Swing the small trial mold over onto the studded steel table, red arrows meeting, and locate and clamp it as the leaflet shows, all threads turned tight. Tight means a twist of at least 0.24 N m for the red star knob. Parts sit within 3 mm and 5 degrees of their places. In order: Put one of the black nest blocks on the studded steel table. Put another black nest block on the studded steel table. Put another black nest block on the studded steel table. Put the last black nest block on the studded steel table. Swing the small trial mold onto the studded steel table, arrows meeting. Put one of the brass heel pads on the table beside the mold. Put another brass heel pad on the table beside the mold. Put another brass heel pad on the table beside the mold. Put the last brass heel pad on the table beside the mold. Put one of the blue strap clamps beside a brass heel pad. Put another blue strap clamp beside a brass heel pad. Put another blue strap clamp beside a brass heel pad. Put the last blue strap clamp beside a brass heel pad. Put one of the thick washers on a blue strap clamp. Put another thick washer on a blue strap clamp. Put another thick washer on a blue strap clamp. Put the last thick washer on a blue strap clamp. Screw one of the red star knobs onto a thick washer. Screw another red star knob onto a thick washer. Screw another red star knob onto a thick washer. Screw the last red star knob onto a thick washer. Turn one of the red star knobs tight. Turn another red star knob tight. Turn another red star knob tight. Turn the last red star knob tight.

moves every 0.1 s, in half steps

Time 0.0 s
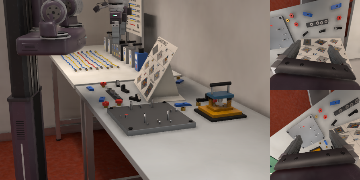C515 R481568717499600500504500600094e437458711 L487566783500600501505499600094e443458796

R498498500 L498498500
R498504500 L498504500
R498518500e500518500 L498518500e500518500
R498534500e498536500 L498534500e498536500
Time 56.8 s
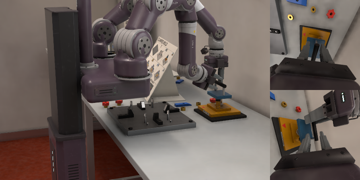C515 R588610693563542566546412512034e544519647 L590616709500600500596500528036e537515703

R526520533
R527518529
R525514527
R518510520
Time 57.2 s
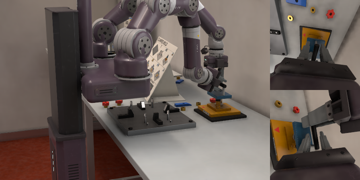C515 R595615701562541566545412513034e546524650 L590617709500600500597500526036e537515703

R511506513
R506502505
R500500500
hold
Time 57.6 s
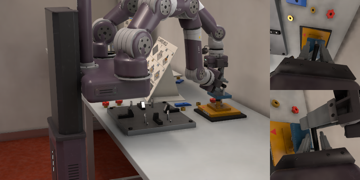C515 R596616703562541566545412513034e547526651 L590616709500600500597500526036e537515703

R498498498500500500466 L498500500500500500464
hold
hold
L492498497
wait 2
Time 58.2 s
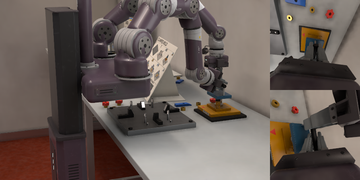C515 R596616703562541566545412513020e547526651 L591617710501600500596499527016e537515703

R498494498 L492492497
R498486498 L492486497
R498476498 L492474497
R498464498502500498500 L492462497
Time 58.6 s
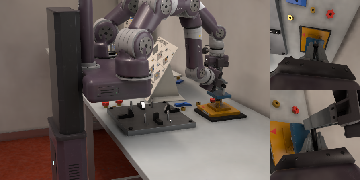C515 R596616703562543566547413513020e546524651 L591616710500600500596500527016e536514703

R498448500502498496500 L494448497
R500440500 L494442497500500498500
R500432498502496496500 L496430498500498498500
R502434500502494496500 L496432498500498500500
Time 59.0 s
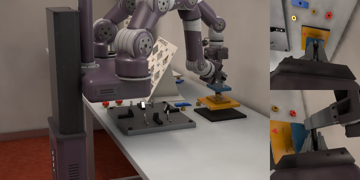C515 R596606703560543568547413513020e544517648 L590606709500600500596500529016e533509702

R502440500 L498440498500498500500
R502450500501496494500 L496454498500498500500
R502458500501496494500 L498462500500498498500
R500468500 L496472498
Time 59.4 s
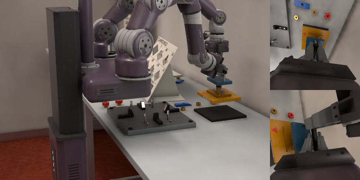C515 R596600703558543569546412515020e543512645 L590600710500600500595500531016e531505702

R500476500502498496500
hold
R500480498 L496484498
hold
L494486497500500500500
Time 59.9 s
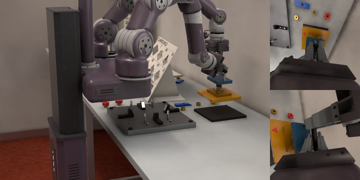C515 R596600703558542570546412515020e543511644 L590599710500600500595500531016e531505702

B494501500
B484502500
B472503500
B461504500
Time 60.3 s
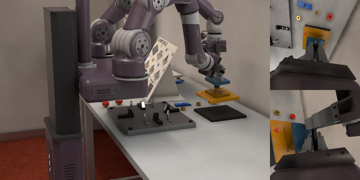C515 R591600702558542570546412515020e536511643 L585599708500600500595500531016e524504700

B452506500
L486486496 B445507499
B438507499
B435507500
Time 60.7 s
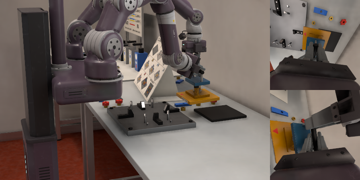C515 R567599697558542570546412515020e514511638 L561599703500600500595500531016e502504696

B434508500
B434508500
B438507499
B442506499
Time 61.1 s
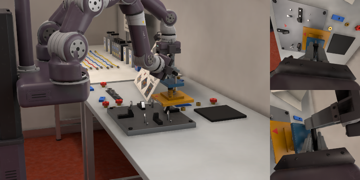C515 R543599692558542570545412515020e486511632 L537599698500600500595500531016e474505690

B449506500
B458505500
B468504500
B480502500
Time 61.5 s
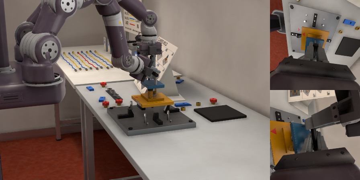C515 R521599687558542570546412515020e468511629 L515599694500600500595500531016e457505686

B491501500
hold
R504488498
hold
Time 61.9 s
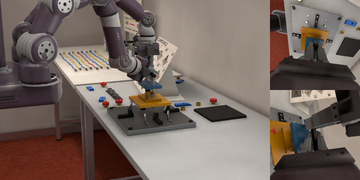C515 R520599687558542570546412515020e466511628 L514599693500600500595500531016e454505686

hold
hold
hold
hold
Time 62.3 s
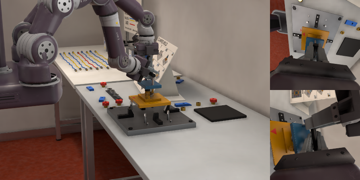C515 R519599687558542570545412514020e466511628 L513599693500600500595500531016e454505686

hold
R492502497496502498500 L494498499496500498500
R486514496494502497500 L488512499494502497500
R488528497 L488524499
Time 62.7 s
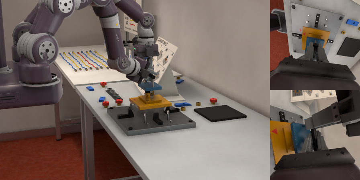C515 R519602687559543568545412516020e466513629 L513602693501600498595500530016e454506686

R492532497498500498500 L492530499
R496530496 L496528498
R496522496 L496520498
R495514493 L496512498
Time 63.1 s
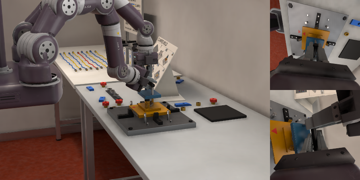C515 R518610687559543568545412516020e468519632 L513609694501600498595500531016e457510687

R496516498 L494508499
R496504498 L496502500
R494500495 L494498499
R494500495 L494496497
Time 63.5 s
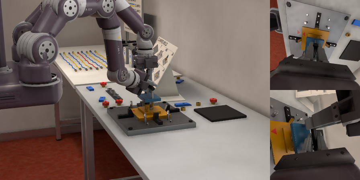C515 R518613687559543568545412516020e469522633 L513613693501600498595500531016e458512687

R494502495 L494500497
hold
hold
R496492498500500500500 L498488500500500500500
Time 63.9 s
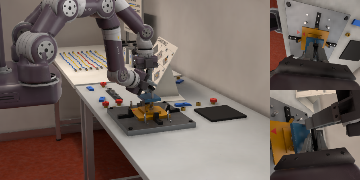C515 R518613687560542568545412516020e469523633 L513613693501600498595499531016e458512687

hold
hold
hold
R494490495 L496486498
hold
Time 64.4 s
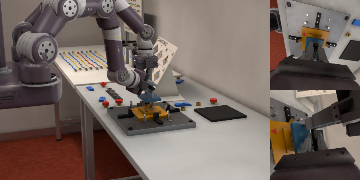C515 R518613687559543568545412516020e469522633 L513613693501600497595500531016e458512687

hold
hold
L494486497
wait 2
L496486498
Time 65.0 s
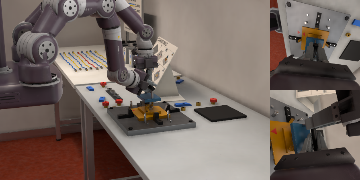C515 R518613687559543568545412516020e469522633 L513613693501600497595500531016e458511687

R496496498500500500514 L496496498500500500522
R496502498 L496502498
R495514493498500500500 L494510497
hold
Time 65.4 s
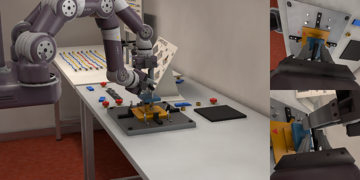C515 R518614687559543568545412516034e470523633 L512613693501600497595499531038e458512687

L500506500
R498500500
R494498497 L496494500
R485490486 L496474500
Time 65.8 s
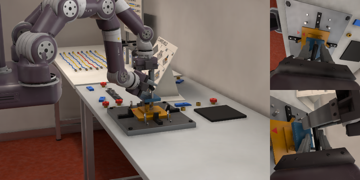C515 R518614687559543568545412516034e470524633 L513614693501600497595500531038e459513687

R475482473 L496452500
R466474462 L496442500
R461472455 L498442500
R464472458 L498462500
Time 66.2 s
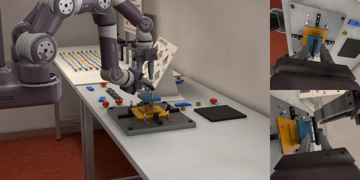C515 R512610679559543568545412516034e467518630 L512603694501600497595499531038e455507687

R470478466
R482486480
L498498500
hold
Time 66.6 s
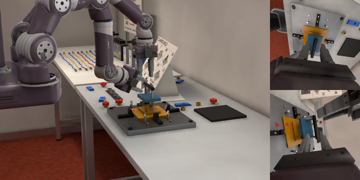C515 R508607675559543568545412516034e466515628 L512602694501600497595500531038e454506687

hold
L498498498
hold
R498498498
R498496496
hold
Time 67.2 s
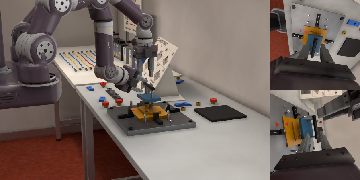C515 R508607674559543568545412516034e466514627 L512602694501600497595500531038e455506687

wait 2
R498500498
R505502489496504500500
R519506470492508503500
R536510448487514507500
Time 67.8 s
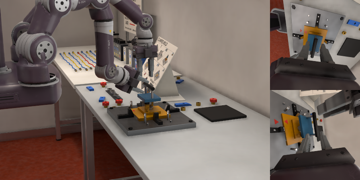C515 R510608672561545565546413518034e466514626 L512602694501600497595500531038e455506687

R551516421483518510500
R558520394478524514500
R559522366474530517500
R552526339471534523500
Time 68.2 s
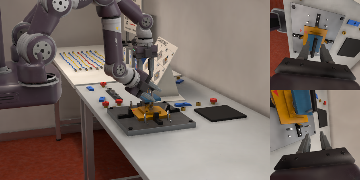C515 R520612654565557550555419521034e472510616 L512602694501600497595500531038e454506687

R539526313471538529500e531472419 Le502504500
R519524295472542535500e524470410
R493520280473544541500e513468401 Le502502500
R465512275473540543500e498466395 Le502504500
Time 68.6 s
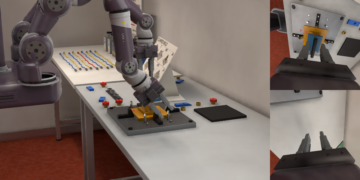C515 R528617614559579520577438518034e477504596 L512602694501600497595500531038e454506687

R437498276471530543500e482462393 Le502506500
R417478287469512541500
R398464299471494541500
R387456322476478538500
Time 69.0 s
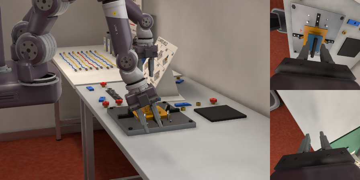C515 R511615564530595493594471517034e469495574 L512602693501600497595500531038e454506687

R382452348482468534500e423464435
R384448368491464529500
R387450399495464526500
R386456423497462524500
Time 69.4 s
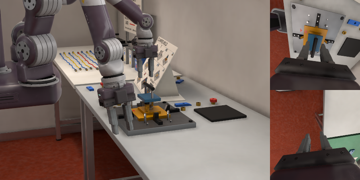C515 R488605537513599491590492543034e453488563 L512602693501600497595500531038e454507687

R394460442500464520500
R400462457502468516500
R411464470504470515500 L498498502
R422468481505474511500
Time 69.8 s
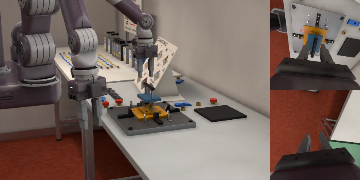C515 R470598528505600495579499562034e441483561 L512602693501600497595500531038e454507687

R435474487505478509500
R447480492503482506500
R462484498504488504500
R476490499502492502500
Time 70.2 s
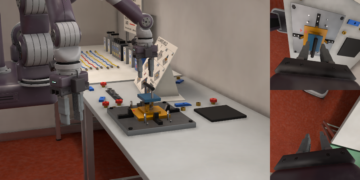C515 R457593525501600500568500573034e435481562 L512602693501600497595500531038e454507687

hold
hold
R498498502500500502500
hold
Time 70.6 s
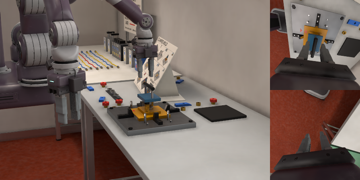C515 R456593525500600500567500575034e435481562 L512602693501600498595500531038e454507687

L496498502
L480502514502502500500
L458508530504504500500
L437522545504504500500
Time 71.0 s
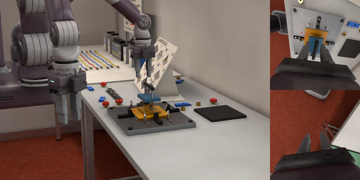C515 R456593525500600500567500575034e435481562 L509603696501600499596500529038e452505688

L425534554502506500504
Re500502500 L423550556e488492535
L423564556502506502500
L425572554502506502500
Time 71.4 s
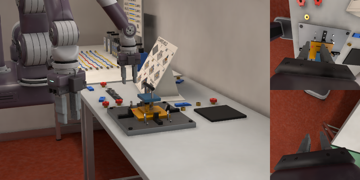C515 R455593525500600500567500575034e435481563 L493614708501600500597500526038e449504695

L428572552500506500500
L430568548500504500500
L435564545502504500500
L445554538502504500500
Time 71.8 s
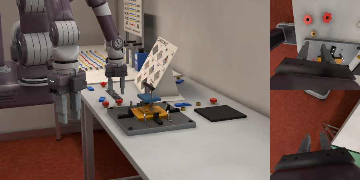C515 R455593525500600500567500575034e435481563 L479629718500600499598500522042e449510705

L458540530
L474524517
hold
hold
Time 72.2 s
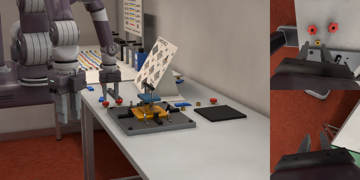C515 R455593525500600500567500575034e435481563 L473635722500600499598500521042e448514709

hold
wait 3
L500500500
hold
hold
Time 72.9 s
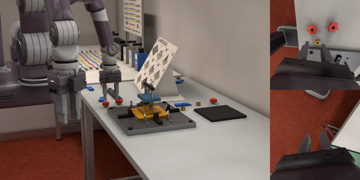C515 R455593525500600500567500575034e435481563 L474635722500600500598500521042e449514709

L510516501
L520532502
L516542502
L506544501502502498500
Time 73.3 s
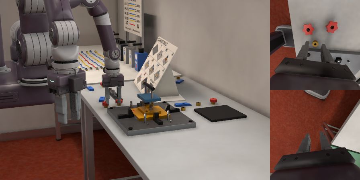C515 R455593525500600500567500575034e435481563 L477641722500600499598500521042e452520710

L500536500
L498522500
L496510500
hold
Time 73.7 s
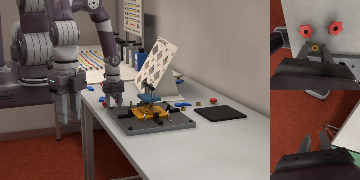C515 R455593525500600500567500575034e435481563 L477646722500600500598500520042e454525710

hold
L500498500500500500460
L500498500500500500460
L498498500500500500466
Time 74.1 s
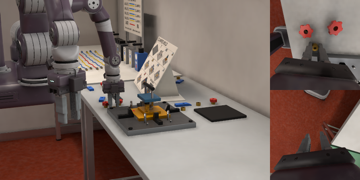C515 R455593525500600500567500575034e435481563 L477646722500600500598500520021e454525710

hold
hold
hold
L500466500
L504432498498498500500
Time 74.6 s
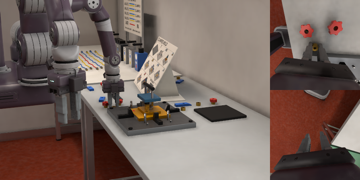C515 R456593525500600500567500575034e435481563 L477644722500600500598499520021e453522710

L524412485498496500500
L548412467500492502500
L572442452500488502500
L580484447498486500500
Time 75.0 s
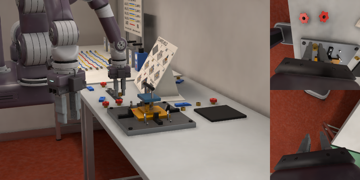C515 R455593525500600500567500575034e435481563 L486628716500600501597500526021e452512702

L557526462
L524548485498496500500
L504536496
hold
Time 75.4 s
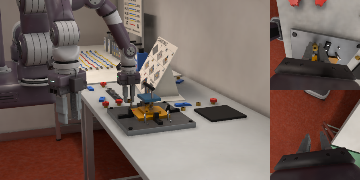C515 R456593525500600500567500575034e435481563 L494635711499600500595501530021e458520699

hold
hold
L498500500
L500506502
